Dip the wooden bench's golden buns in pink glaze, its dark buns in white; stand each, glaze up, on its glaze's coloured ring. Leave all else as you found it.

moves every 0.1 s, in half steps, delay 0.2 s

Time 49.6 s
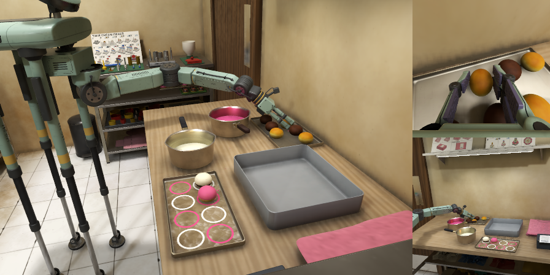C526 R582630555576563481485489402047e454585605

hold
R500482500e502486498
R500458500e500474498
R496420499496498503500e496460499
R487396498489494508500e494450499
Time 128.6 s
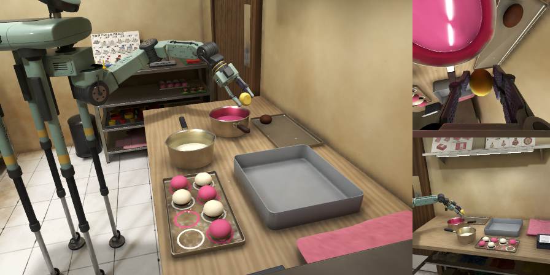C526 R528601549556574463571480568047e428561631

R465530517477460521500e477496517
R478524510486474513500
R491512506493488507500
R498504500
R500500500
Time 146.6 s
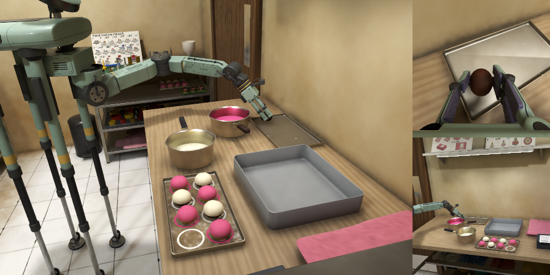C526 R561618569561576476477488404047e442573621

R450404451470462512500e475430499
R435440435459448518500e475456507
R424472425449438522500e485494515
R420492422445432523500e491512516
R415498419444430525500e496514511
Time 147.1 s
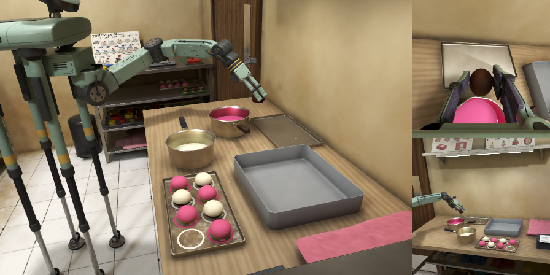C526 R545600553560576476524454415047e436560622

R417500418444432525500
R417502418443430523500e506504497
R417502418443430523500e515516491
R415500417444430525500
R417502420446430525500
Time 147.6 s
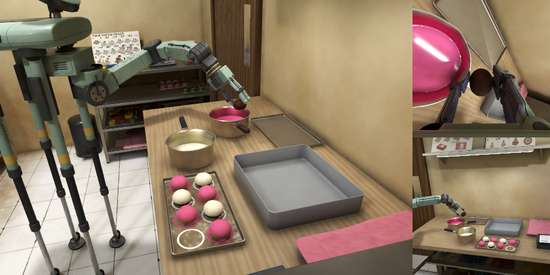C526 R524600533560576475571435472047e437562623

R417500418443430523500
R416500414441430524500e525492463
R419502420446432525500e528490456
R419502420446432525500e533494447
R420506422447434522500e534498445
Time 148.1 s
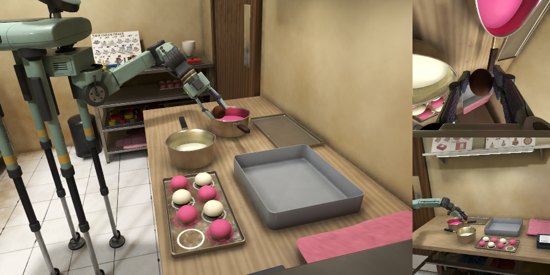C526 R499600509560576475572463559047e443561614

R430518430455442519500e534504443
R442528444463454517500e529510450
R460530461474466513500
R475522476483480507500
R488510488493492503500
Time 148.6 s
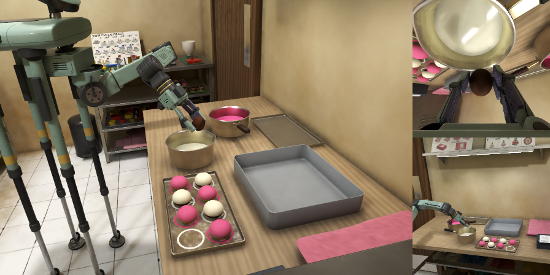C526 R484605494559577476542497591047e451562600

hold
R500500500
hold
hold
R504520499497500496500
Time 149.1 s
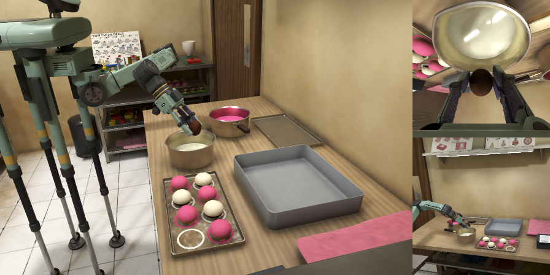C526 R482606493559577475538500592047e452562598

R509542496497500493500
R517556493496500489500
R519560492495500485500e510530498
R517558493493500485500e508528498
R513550495496500489500
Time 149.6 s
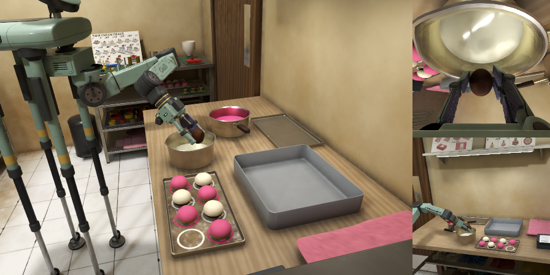C526 R485617492565571473538500592047e454569598

R507538497
R504526499500500498516
R500514502
hold
R500500500
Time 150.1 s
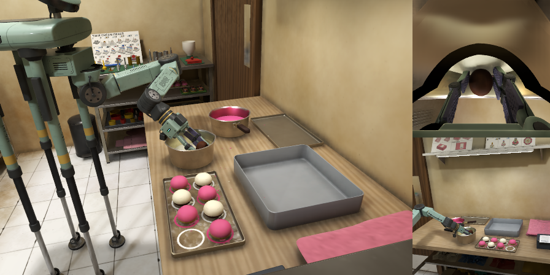C526 R487626491569566471538500592053e456574597

hold
hold
R498500500
R489500504
R479502508
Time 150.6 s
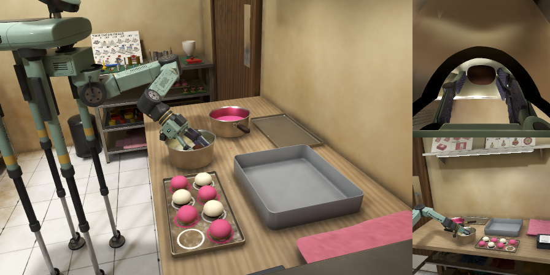C526 R487627491569567471538500592063e456574597

R485502507
hold
hold
R500500500500500500483
hold
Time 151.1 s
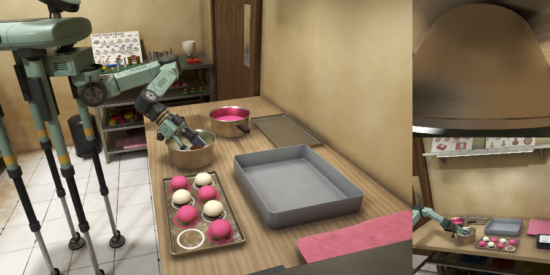C526 R485627492569567471538500592063e455574598

hold
hold
hold
hold
hold
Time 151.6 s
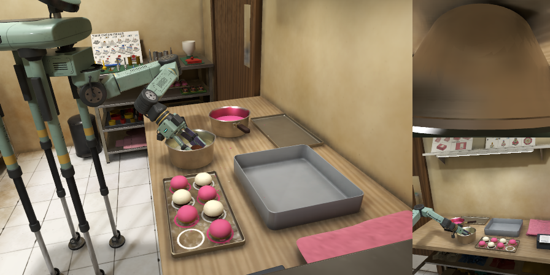C526 R485627492569566471538500592051e455574598

hold
hold
hold
hold
hold
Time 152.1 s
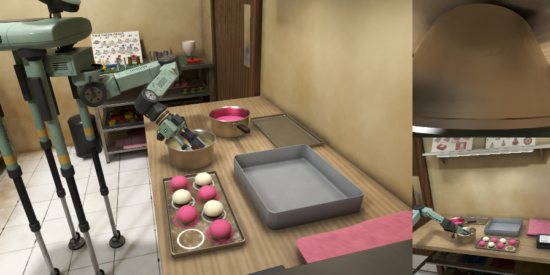C526 R485627492569566471538500592047e455574598

hold
hold
R500492500
R500480500e496484503
R500462500e494476503
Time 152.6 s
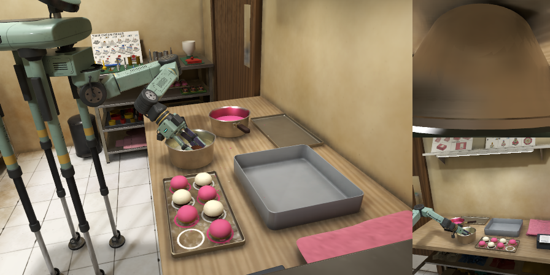C526 R484626492569566471538500592047e455574598

R500446500e491468506
R500434500e489464504
R500432500e489466504
R500442500500502500500e490474502
R500456500504506499500e491478504
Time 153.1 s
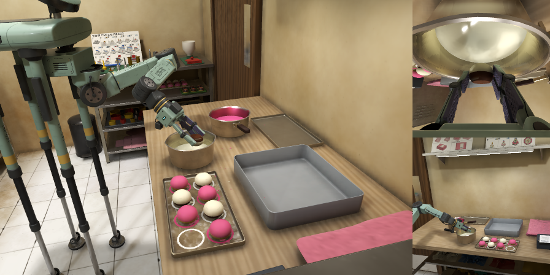C526 R484610492569566471538500592047e453566599

R500474500511514496500e491480506
R500490498519526492500e490482510
R502496498531542490500e487484515
R500500500540554486500e494510520
R500500500549566480500
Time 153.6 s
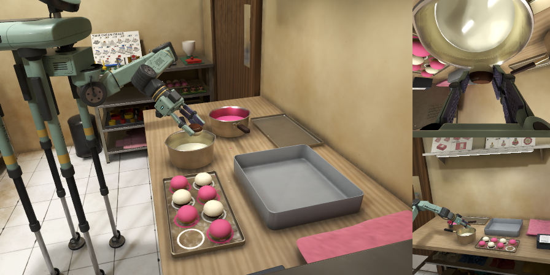C526 R484605492566568468555485582047e450560602

R500502498552574476500
R498500500554576471500e494510520
R498500500553576467500
R500500500550572464500
R500498500548568462500e492496512
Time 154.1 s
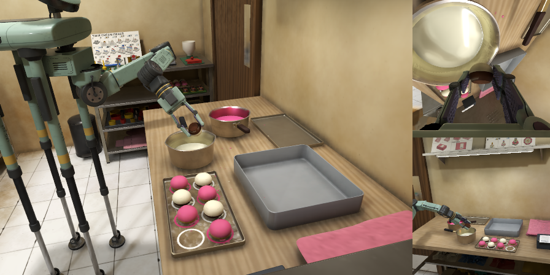C526 R484605492558571459580442514047e448562607

R500500498545564459500e498510509
R502502500545560457500e496502509
R500500500546554452500e501508504
R499498496545552449500
R501500482545546447500e510498480
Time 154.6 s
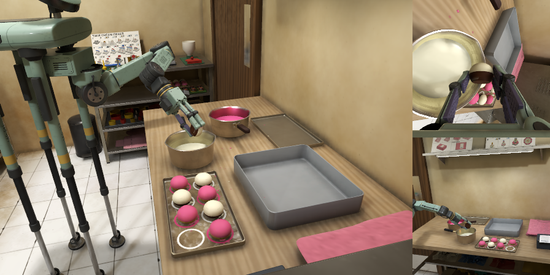C526 R484605491561565455534427441047e446562610

R503498463546540444500e522494457
R501498433548534444500e541504419
R503496408548530442500e549512387
R503498387546524444500e546508359
R501498378545518449500e535504343
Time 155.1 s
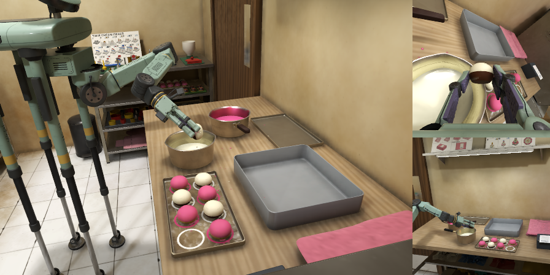C526 R485605478574550456480455413047e454562593

R500498372541512458500e516496340
R499498370532508467500e507520348
R499498370520506478500e498532364
R500502372512504488500
R500500372
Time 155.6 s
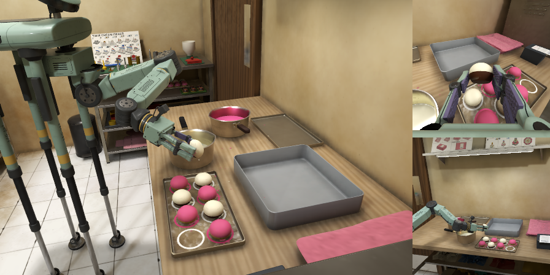C526 R485604443585535462460497408047e458566552

R500500372500502500500
R500504372498504500500
R500512374e453528395
R498534386498504500500
R499554411
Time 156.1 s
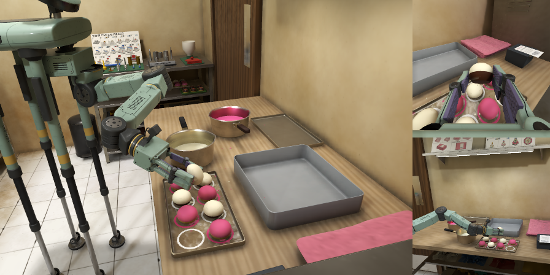C526 R486606408586534461458501409047e448573520

R500556439
R501544463
R501524482
hold
hold
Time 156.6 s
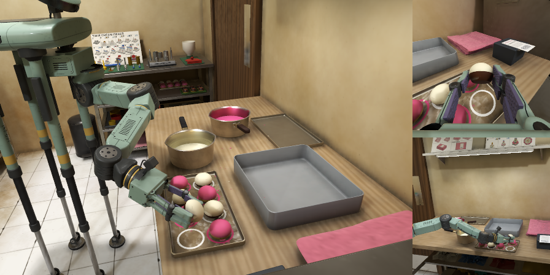C526 R485617393585534460457501410047e440583507

hold
hold
R502514500
R504528497
R507538495
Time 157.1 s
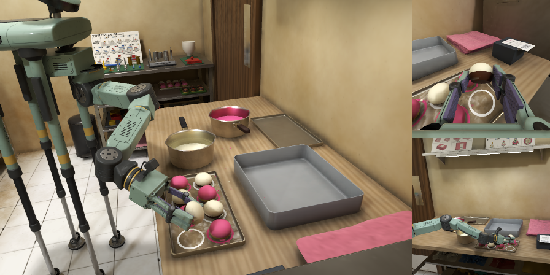C526 R486619393585534460457500410047e440583507

R509540494
R509540496
R507536497
R502526498e495508495
R500516498
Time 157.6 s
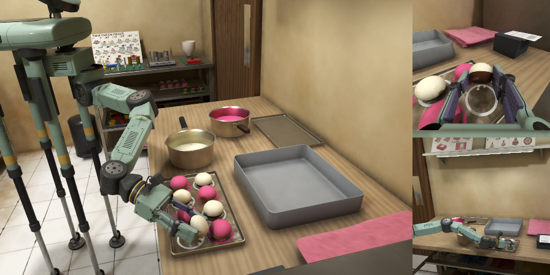C526 R488629392585534460457500410047e439590505

R500508500
R500504500
hold
hold
hold
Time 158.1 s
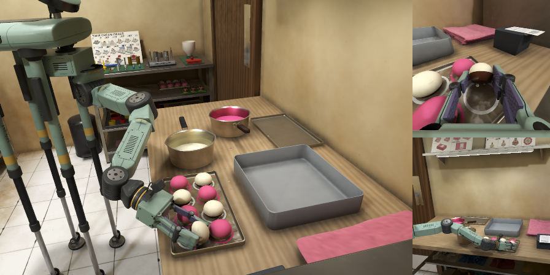C526 R488631391585534460457500410047e439590505

R500500500500500500514
hold
hold
hold
hold
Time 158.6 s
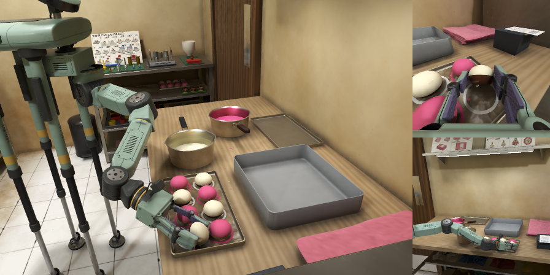C526 R488631391585534460457500410061e439590505

hold
hold
hold
R500486500
R500468502500500502500
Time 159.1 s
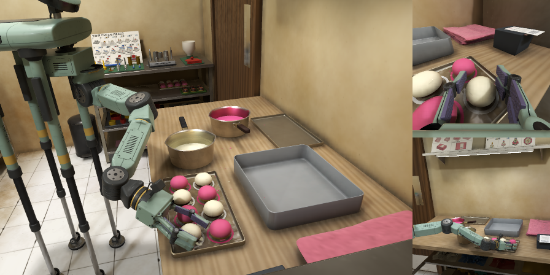C526 R488631391585534460457500410061e439590505

R497440507501500506500
R494414513504500509500
R489394527507500515500e515432528
R485380538510500519539e515422536
R479380551510500520500e514420542
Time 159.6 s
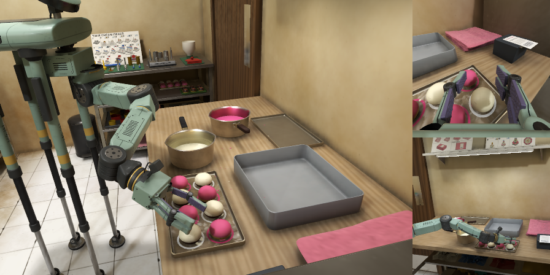C526 R486613395582541460457500410061e441579509

R476400557510500522500e512432542
R478424553510500522500
R480452545510500522500
R487480529509498517500
R494494520506498511500
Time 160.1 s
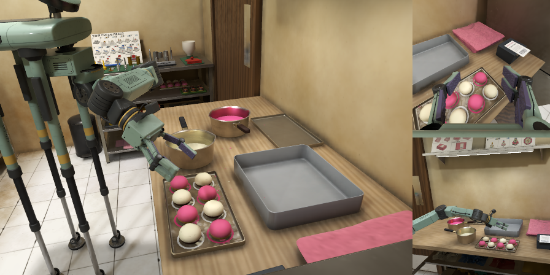C526 R480589408572560464456499410093e445563519

R498502509503498507500
hold
hold
R498502500
hold
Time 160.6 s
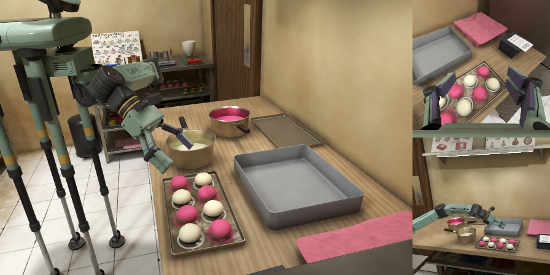C526 R479588411569565467457499410100e445562520

hold
hold
hold
hold
hold
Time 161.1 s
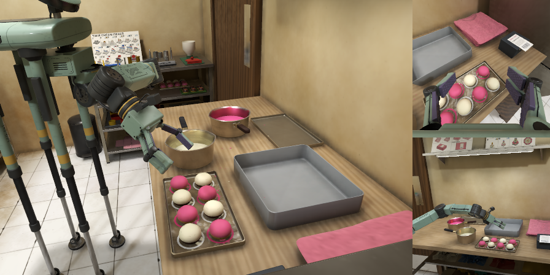C526 R479588411569565467457500410100e445562520

hold
hold
hold
hold
hold
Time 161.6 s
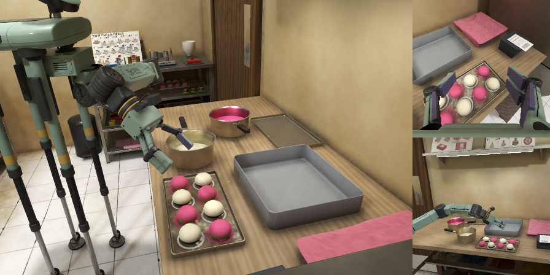C526 R479588411569565467457500410100e445562520

hold
hold
hold
hold
hold
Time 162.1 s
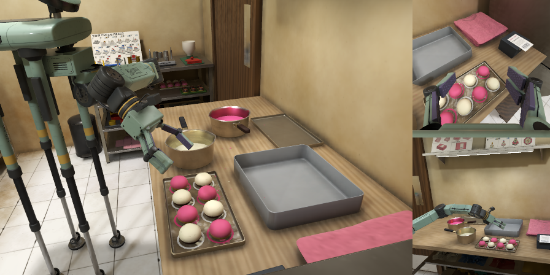C526 R479588411569565467457500410100e445562520

hold
hold
hold
hold
hold
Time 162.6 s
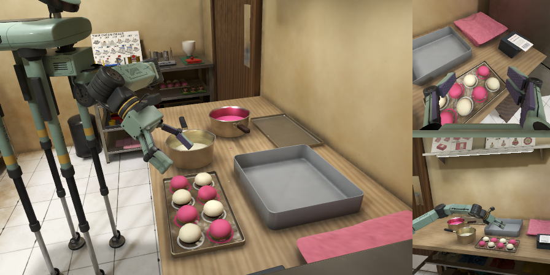C526 R479588411569565467457500410100e445562520

hold
hold
hold
hold
hold
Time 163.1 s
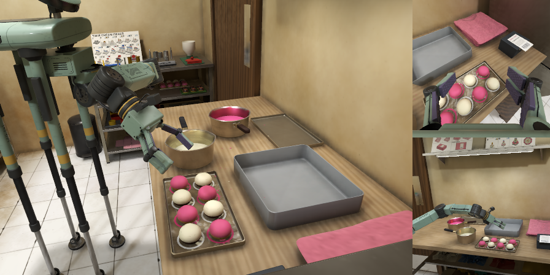C526 R479588411569565467457500410100e445562520

done
